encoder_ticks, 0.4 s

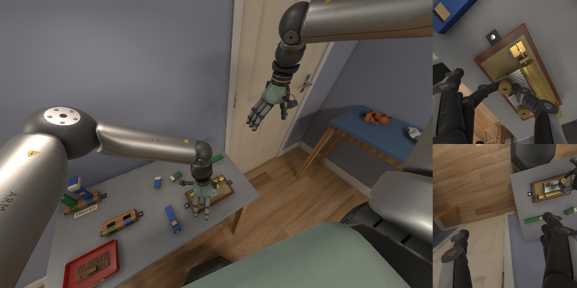R joints -28 136 30 103 -73 37 42, 502 -379 351, 0 0 -100, 0 100 0, 126, tips 0 -75 145, 23 74 147, 0 74 147, -23 74 147. L joints 99 -7 -120 96 -58 6 -15, 418 -76 58, 0 1 -100, 89 -45 0, 21, tips 0 20 145, 23 -78 145, 0 -18 147, -23 -85 143. Torso joints 782. Base. Camera 132 -29 690, 66 -24 -71, -34 -94 0
1729,3595,2393,3216,1217,2465,2523,126,0,-75,145,23,74,147,0,74,147,-23,74,147,3173,1970,681,3137,1383,2114,1875,21,0,20,145,23,-78,145,0,-18,147,-23,-85,143,782,0,0,2048

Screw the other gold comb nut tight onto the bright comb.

1729,3596,2394,3216,1217,2465,2524,126,0,-75,145,23,74,147,0,74,147,-23,74,147,3118,2000,744,3130,1311,2068,2238,24,0,21,144,23,-82,144,0,-20,145,-23,-87,142,782,0,0,2048
